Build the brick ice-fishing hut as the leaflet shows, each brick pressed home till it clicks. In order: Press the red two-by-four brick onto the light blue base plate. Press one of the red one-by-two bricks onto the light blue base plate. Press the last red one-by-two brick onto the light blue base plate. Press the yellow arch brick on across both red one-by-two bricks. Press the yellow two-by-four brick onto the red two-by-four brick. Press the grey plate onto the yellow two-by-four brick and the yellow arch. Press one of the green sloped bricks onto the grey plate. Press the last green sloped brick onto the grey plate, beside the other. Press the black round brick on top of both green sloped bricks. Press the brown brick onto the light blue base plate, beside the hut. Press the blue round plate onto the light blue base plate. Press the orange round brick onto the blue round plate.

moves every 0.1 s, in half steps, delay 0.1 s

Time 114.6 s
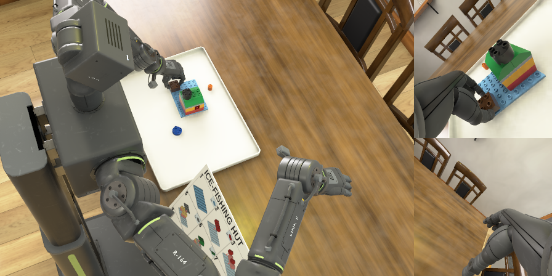C561 R576795383500600500593500536080t513490603i518589604m503590605r489590602l476588586e519757307 L487895521500600500406500465017t513481605i513442605m506462553r491465547l482465543e417797534

L497506499
hold
hold
hold
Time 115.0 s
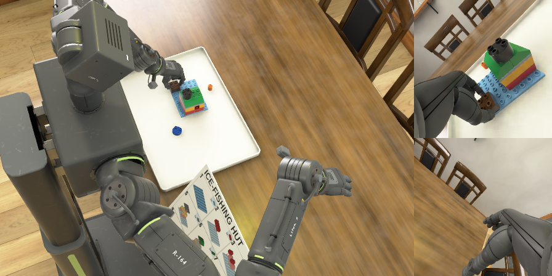C561 R576795383500600500593500536080t513490603i518589604m503590605r489590602l476588586e519757307 L487896521501600500406501465017t513481604i513442605m506462553r491465547l482465543e417797534

L498506501t501479494i503521493r500499499
L498508501t501478493i503522492
L497512499i504522492
L497514499t502477493
L497516499
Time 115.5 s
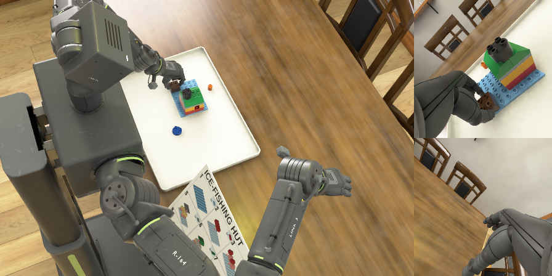C561 R575795383500600500593500536080t513490603i518589604m503590605r489590602l476588586e519757307 L487896521501600500407501465016t513481604i513443605m506462553r491464547l482465543e417798534

L498518501
L499514498500502500500
hold
hold
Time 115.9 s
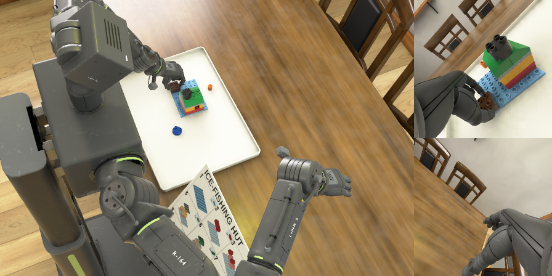C561 R575795383500600500593500536080t513490603i518589604m503590605r489590602l476588586e519757307 L487897522501600500406501465016t513481604i514443605m506462553r491464547l482465543e417799534

hold
L497504499500500500500t501488497i501511497
L497498499t500499500i500500501
L497496499t500501500i500499500
L497494499t500502500i500499500
L497484499t500502500i500499500
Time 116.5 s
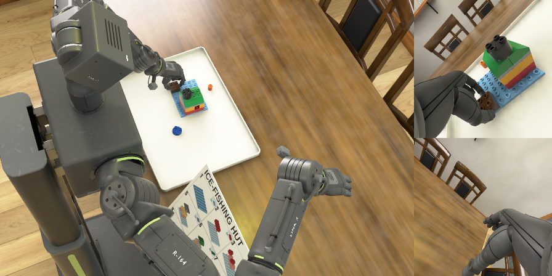C561 R576795383500600500593500536080t513490603i518589604m503590605r489590602l476588586e519757308 L487897522500600500406501465018t513482604i514441606m506462553r491464547l482465543e417798534

L497470499t500502500i500498500
L499442494t500506500i500494500m500501504r500501503l500501502
L500416487t500505500m500502506
L501396471i499495500m500502506r500502506l501502504
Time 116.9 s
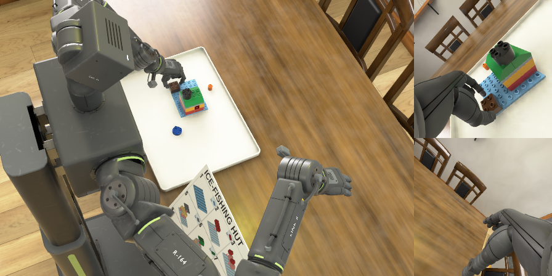C561 R576795383500600500593500536080t513490603i518589604m503590605r489590602l476588586e519757307 L487893521501600500406501465023t513485604i514438606m506462553r491464547l482465543e416795535

L503390450m500500505l500500503
L506404420m500500504r500500503l500500503
L507430395r500500502l500500502
L508464374r500500502
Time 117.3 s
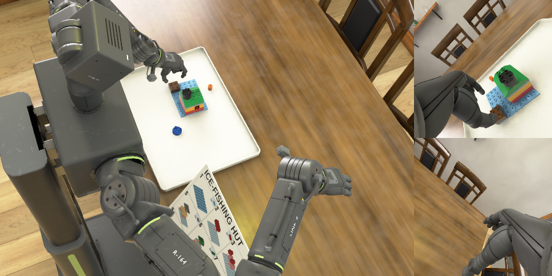C561 R576795383500600500593500536080t513490603i518589604m503590605r489590602l476588586e519757307 L487876515501600501407501465028t513488604i513433606m506464561r491466553l482466547e413786537

L511494366498500501500
L510526369l500500501e549606472
L509554380r500500501
L507576408
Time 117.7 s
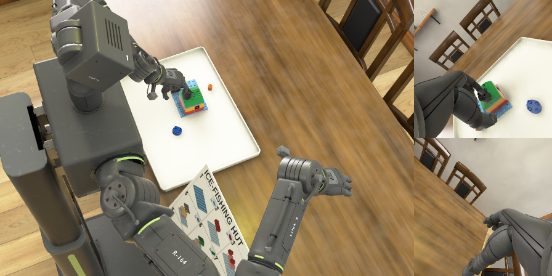C561 R576795383500600500593500536080t513490603i518589604m503590605r489590602l476588586e519757307 L489873494500600500407500465028t513489604i513433606m506464562r491466555l482466549e418797534

L504588434
L500578462500500500500
L498560481l501501500
L497536493
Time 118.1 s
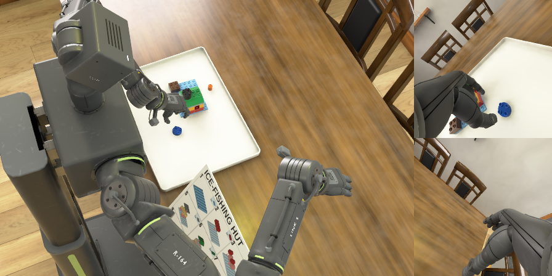C561 R576795383500600500593500536080t513490603i518589604m503590605r489590602l476588586e519757307 L490886482500600500406500465028t513489604i513433606m506464562r491466556l481466549e423812528

hold
hold
Ll500500501
hold
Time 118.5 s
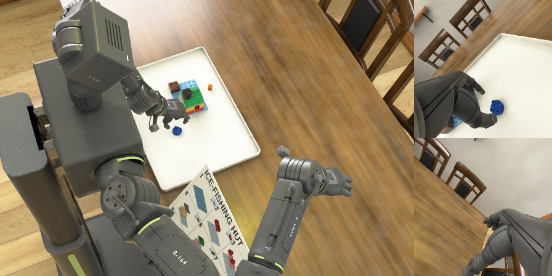C561 R576795383500600500593500536080t513490603i518589604m503590605r489590602l476588586e519757307 L489891481500600500407500465028t513489604i513433606m506464562r492466556l482467550e423815526

hold
L501510502
L501522502
L501538502
L500548500
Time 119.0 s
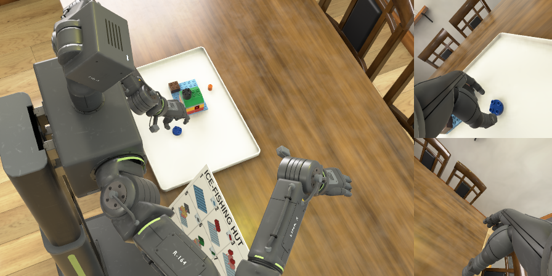C561 R576795383500600500593500536080t513490603i518589604m503590605r489590602l476588586e519757307 L490892481500600500407500465028t513489604i513433606m506464562r491466556l482467550e424815525

L498544501
L497534499e509512491
hold
hold
